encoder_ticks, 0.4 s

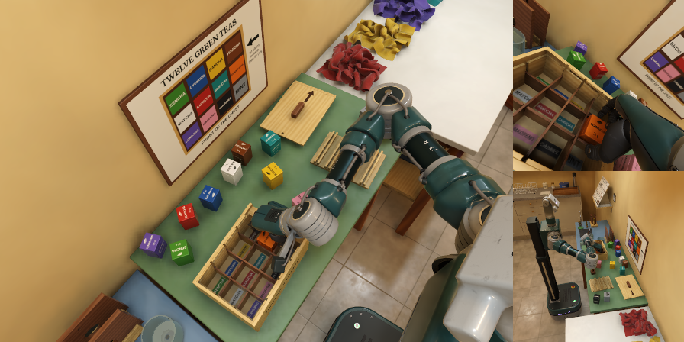R joints 78 42 -91 135 39 -91 91, 436 -45 70, 2 0 -100, 100 2 2, 36, tips 15 12 125, 14 82 126, 6 43 72, -10 40 63, -21 39 56. Torso joints 625. Base. Camera 220 189 887, 36 -39 -85, -82 -57 -9
2935,2531,1012,3578,2493,1018,3081,36,15,12,125,14,82,126,6,43,72,-10,40,63,-21,39,56,625,0,0,2048

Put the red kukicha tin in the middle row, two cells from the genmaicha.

2976,2522,1062,3578,2568,982,3072,36,15,12,125,15,82,126,6,44,74,-10,40,65,-21,39,60,625,0,0,2048
